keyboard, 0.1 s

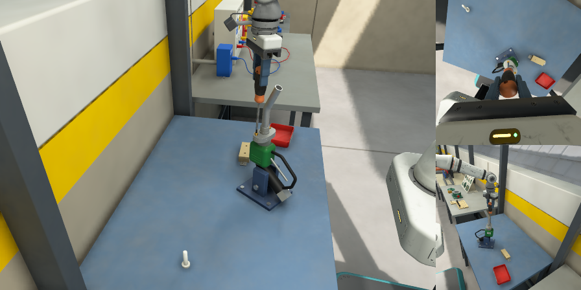R 113 345 849, -1 100 0, -31 0 95, 33. Base. Camera 744, 0 55 84, 100 0 0

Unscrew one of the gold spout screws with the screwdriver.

> w1 q12 x10
